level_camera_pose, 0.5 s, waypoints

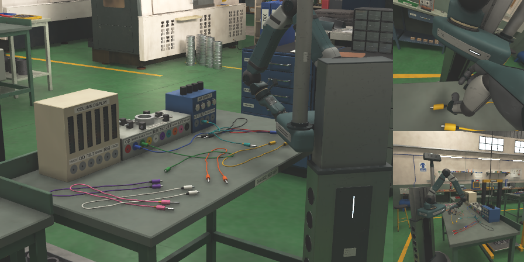R 350 678 2366, 37 92 13, 34 0 -94, 14, tips 18 26 106, 17 68 108, 7 44 74. Base. Camera 767, 0 28 96, 100 0 0
R587670841537592513534500406014t500500500i500500500m500500500 B500500500

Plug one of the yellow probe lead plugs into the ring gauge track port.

R588670841537592513533500406013t500501500 B565503552
